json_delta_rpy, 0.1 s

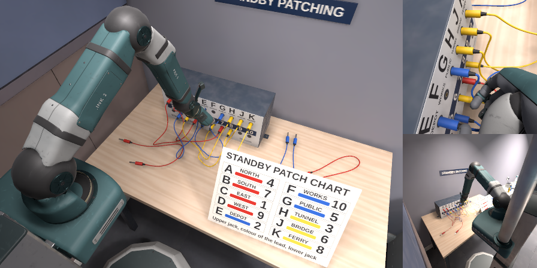R 646 -69 164, 68 45 -58, -9 -73 -67, 15, tips 17 26 107, 17 69 108, 7 43 73. Base. Camera -69 -433 963, 58 30 -76, 42 -91 -5

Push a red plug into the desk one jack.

{"arm": {"position": {"x": -13.9, "y": 11.0, "z": 0.7}, "rotation": {"roll": -1.4, "pitch": 0.1, "yaw": 3.2}}}
